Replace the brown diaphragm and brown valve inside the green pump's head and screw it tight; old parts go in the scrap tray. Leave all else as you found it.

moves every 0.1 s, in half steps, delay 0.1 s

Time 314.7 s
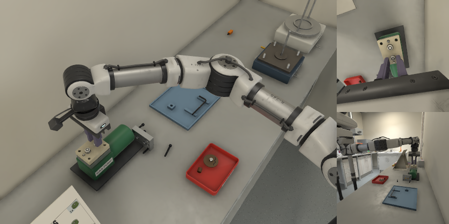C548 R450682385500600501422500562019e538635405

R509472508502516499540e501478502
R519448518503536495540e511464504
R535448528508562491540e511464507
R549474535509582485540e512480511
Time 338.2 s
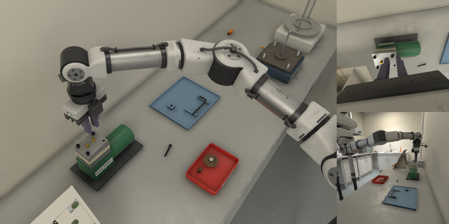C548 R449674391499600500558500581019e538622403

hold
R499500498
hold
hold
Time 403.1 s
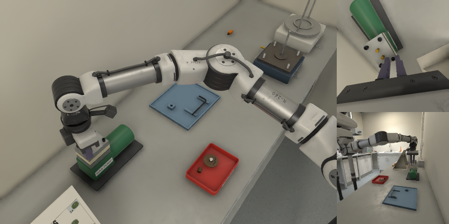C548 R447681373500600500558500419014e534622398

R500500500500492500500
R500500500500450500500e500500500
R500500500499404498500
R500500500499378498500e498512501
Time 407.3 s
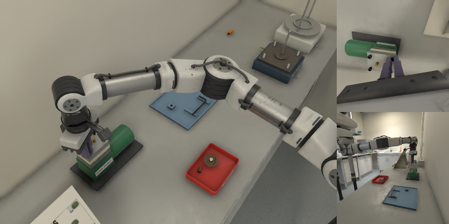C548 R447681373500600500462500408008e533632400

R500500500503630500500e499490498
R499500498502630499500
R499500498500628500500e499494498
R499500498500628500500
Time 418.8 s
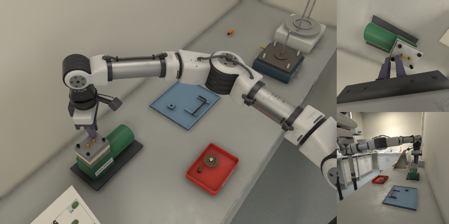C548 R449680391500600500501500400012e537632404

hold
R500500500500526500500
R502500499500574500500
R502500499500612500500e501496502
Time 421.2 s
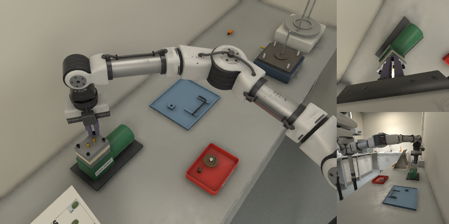C548 R449680391500600500599500515008e538627404

R498500501501630502500
R500500500501628502500
R500500500502628499500e503490497
R500500500502602499500
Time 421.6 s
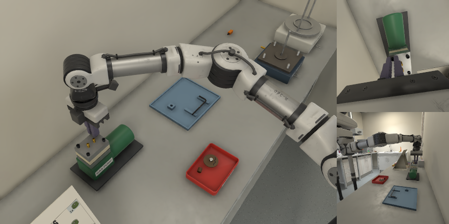C548 R449680391500600500574500432008e538626404

R500500500502556499500
hold
R500500500500502500500
hold
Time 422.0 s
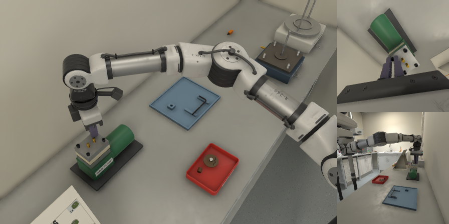C548 R449680391500600500545500411008e538624404

R500500500500500500510
R500500500500500500506
hold
hold
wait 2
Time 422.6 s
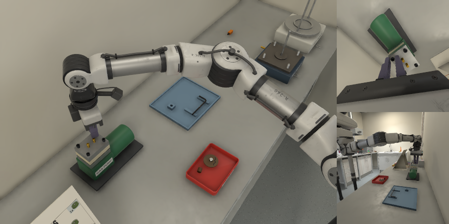C548 R449680391500600500545500411014e538624404

R500500500500492500500
R500500500500450500500
R500500500498404501500e503504503
R500500500498378501500
R501500502498372501500
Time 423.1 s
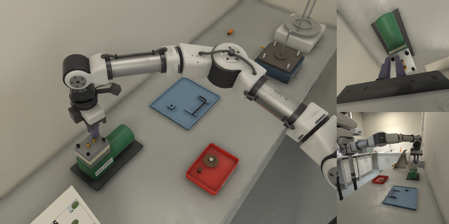C548 R449680391500600500571500430014e538625404

R502500499500370500500e498508501
R500500500500370500500
R499498498500370500500e499504498
R500500500497372500500
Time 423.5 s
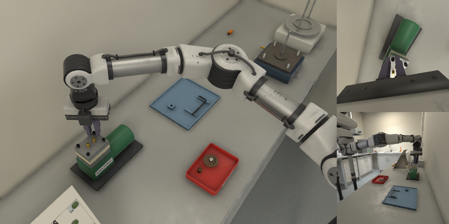C548 R449680391500600500599500511014e538627404

R500502500499372498500e502502499
R500502500500372500500
R500500500498370501500
R500500500497370500500e497508500
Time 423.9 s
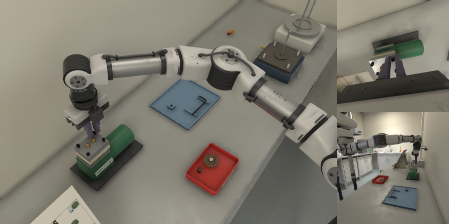C548 R449680391500600500554500584014e538628404

R500500500500370500500
R499498498500372500500e502502499
R500500500498372501500
R501500502497372500500e497504500
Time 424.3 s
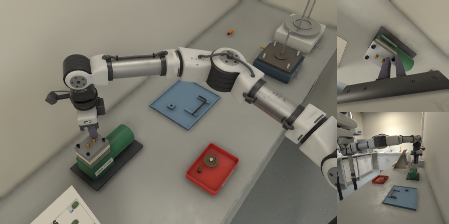C548 R449680391500600500468500595014e538630405

R501502502500370500500
R500500500500370500500e499500498
R499502498498370501500
R499500498498372501500e497502500
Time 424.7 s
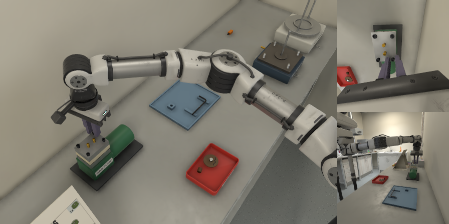C548 R449680391500600500406500534014e538631405

R500500500498372501500
R500498500500370500500e503500500
R500500500500370500500
R500500500498370501500e501502502
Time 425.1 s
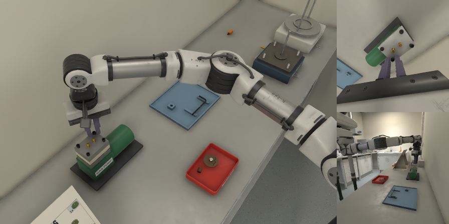C548 R449680391500600500415500448014e538632405

R500500500497372500500
R501500502497380500500e500500500
R500500500500420500500
R500500500
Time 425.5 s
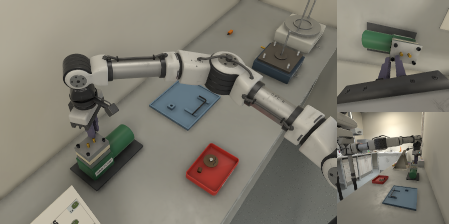C548 R449680391500600499486499401014e537632405

R500500500500494500500
hold
R500500500
R500500497500500500486
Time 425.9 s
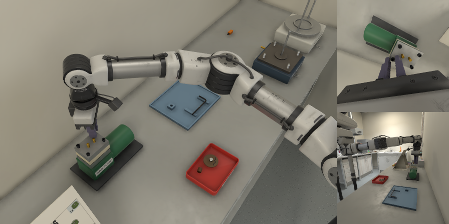C548 R449680391500600500501500400014e538632405

hold
R500500500
hold
hold
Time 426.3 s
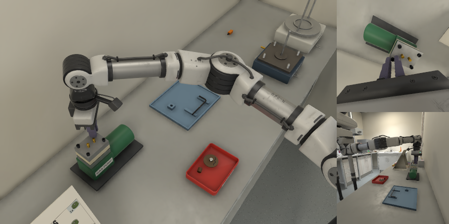C548 R449680391500600500501500400009e538632405

hold
R500500500500528500500
R500500500500574500500
R500500500500612500500e497496500
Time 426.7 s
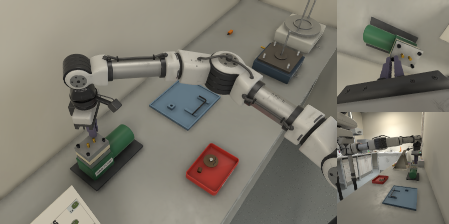C548 R449680391500600500488500401009e538632405

R499500498502626499500
R499500498502630499500e502494499
R499500498502630499500
R500500500503628500500e500492500
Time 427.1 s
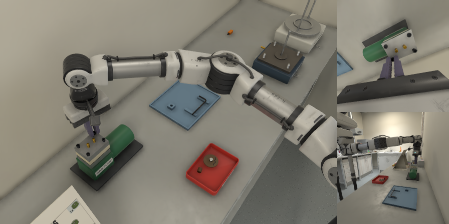C548 R449680391500600499417500445009e538632405

R500500500502628499500
R499500498502628499500e500492497
R499500498502630499500
R499500498502630499500e502494499
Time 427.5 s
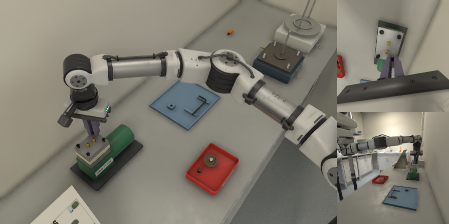C548 R449680391500600500405500530009e538631405

R499500498502630499500
R499500498501628502500e501492502
R499500498501628502500
R499500498501628502500e500490500
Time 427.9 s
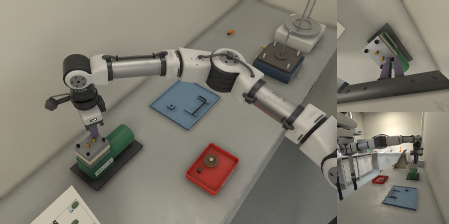C548 R449680391500600500464500593009e538630405

R499500498502630499500
R499500498502630499500e500492497
R499500498502630499500
R499500498501628502500e504492502
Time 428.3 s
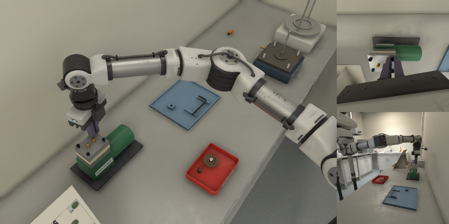C548 R449680391500600500550500586009e538629404

R499500498501628502500
R500500500500628500500e503490500
R500500500500630500500
R499500498502630499500e499488496
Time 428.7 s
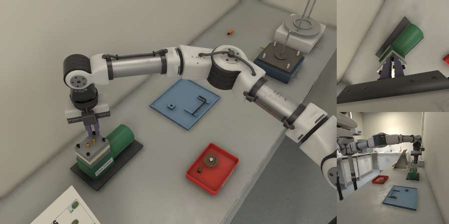C548 R449680391500600499599500515009e538627404

R499500498502630499500
R499500498502628499500
R500500500503628500500e502490499
R500500500501602502500
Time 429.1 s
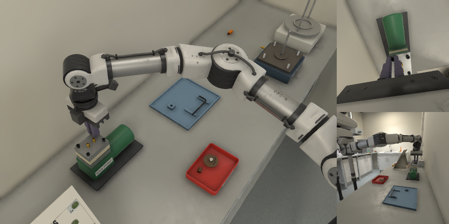C548 R449680391500600500574500432009e538626404

R500500500500556500500
hold
hold
hold
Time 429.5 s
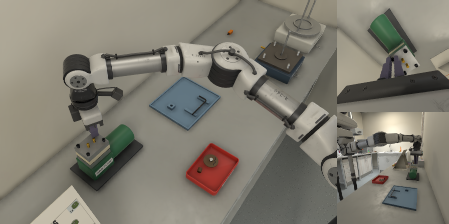C548 R449680391500600500545500411009e538625404

R500500500500500500510
R500500500500500500506
hold
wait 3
R500500500500472500500
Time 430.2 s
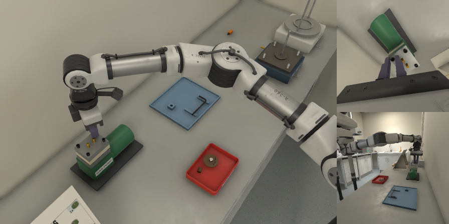C548 R449680391500600500545500411015e538625404

R500500500500426500500e500502500
R500500500498388501500
R500500500498374501500e500508503
R500500500498370501500
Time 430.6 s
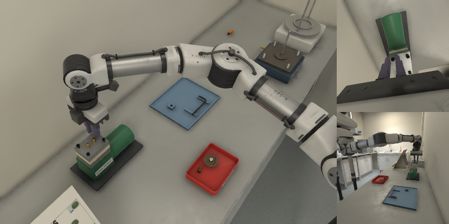C548 R449680391500600500585500447015e538626404

R500500500500370500500e497506500
R500500500500370500500
R500500500500372500500e500504500
R500502500497372500500
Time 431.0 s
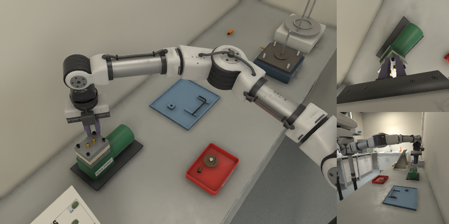C548 R449680391500600500594500533015e538628404

R500500500497372500500e500504500
R500500500499370498500
R500498500500370500500e499500498
R499500498498370501500
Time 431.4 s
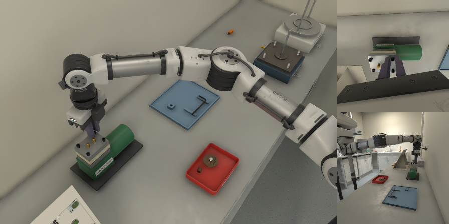C548 R449680391500600500533500594015e538629404

R500500500498372501500e498504501
R500502500498372501500
R500500500500372500500e503502500
R500500500500370500500
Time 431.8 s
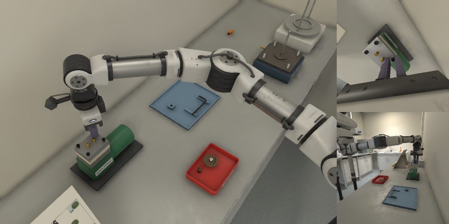C548 R449680391500600499447500585015e538630405

R500500500500370500500e500502500
R500502500497370500500
R500500500497372500500e500504500
R500500500498372501500
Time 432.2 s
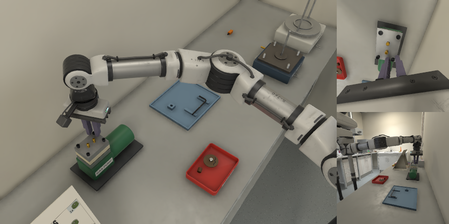C548 R449680391500600499401500512015e538631405

R500498500498372501500e500500500
R500500500498370501500
R500500500500370500500e499500498
R500502500500370500500
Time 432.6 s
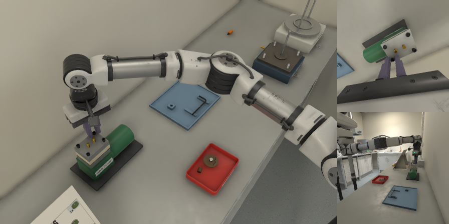C548 R449680391500600499429499430015e538632405

R500500500498372501500e501502502
R500500500498398501500
R500500500498446501500
hold
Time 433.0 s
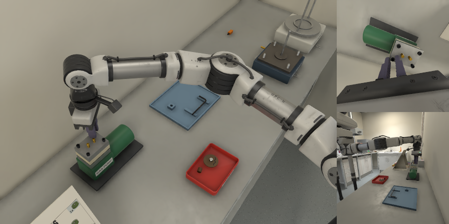C548 R449680391500600500498500400015e538632405

R500500500500498500500
hold
hold
R500500500500500500485
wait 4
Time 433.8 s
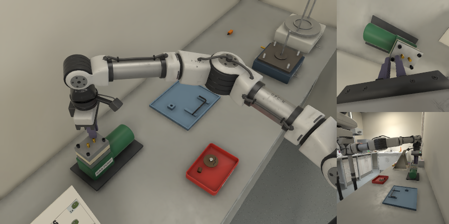C548 R449680391500600500501500400014e538633405

hold
R500500500500508500500
R500500500500550500500e500496500
R500500500502596499500
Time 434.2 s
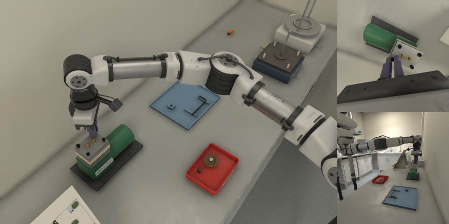C548 R449680391500600500496500400008e538633405

R500500500502622499500e502494499
R499502498502628499500
R499502498500630500500e503494500
R499502498500630500500
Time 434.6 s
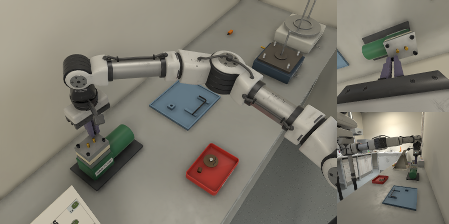C548 R449680391500600500423500436008e538632405

R500502500502628499500e499494498
R500502500502628499500
R499502498502630499500e502494499
R499502498500630500500
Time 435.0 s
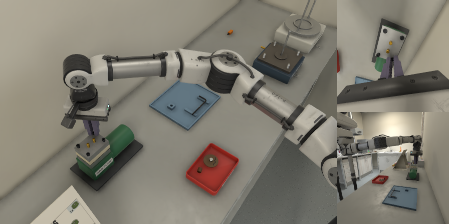C548 R449680391500600500402500519008e538631405

R499502498502628499500e502496499
R499502498502628499500
R499502498502628499500e504492499
R499502498500630500500
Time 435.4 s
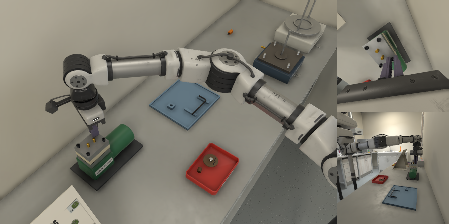C548 R449680391500600500454500589008e538630405

R499502498501630502500e504492502
R499502498502630499500
R499502498502628499500e500492497
R499502498502628499500
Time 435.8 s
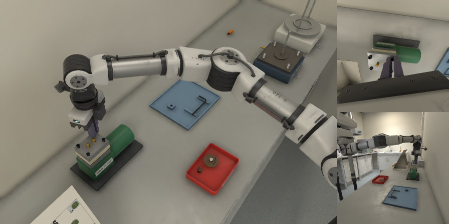C548 R449680391500600500540500591008e538629405

R499502498501628502500
R499502498501630502500e504490502
R500502500500630500500
R500502500502628499500
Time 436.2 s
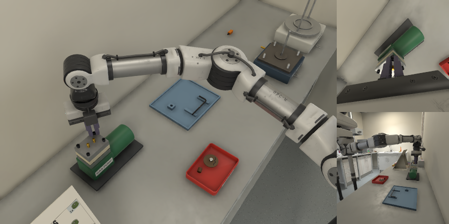C548 R449680391500600500597500526008e538628404

R500502500502628499500e499496498
R499502498502628499500
R500502500502630499500e500488497
R500502500502622499500
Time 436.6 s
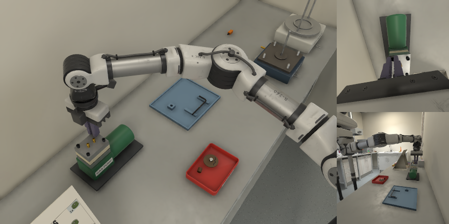C548 R449680391500600500581500441008e538627404

R500502500502580499500
hold
R500502500500506500500
hold
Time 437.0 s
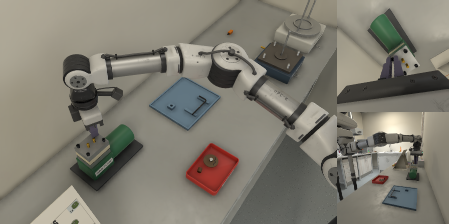C548 R449680391500600500546500411008e538625404

hold
R500502500500498500510
R500502500500498500507
hold
R500502500
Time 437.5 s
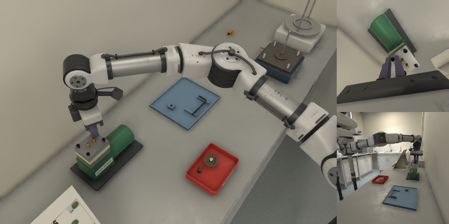C548 R449680391500600500546500411017e538625404

R500500500500472500500
R500498500498426501500e501500502
R500500500498388501500
R500500500498374501500e501504502
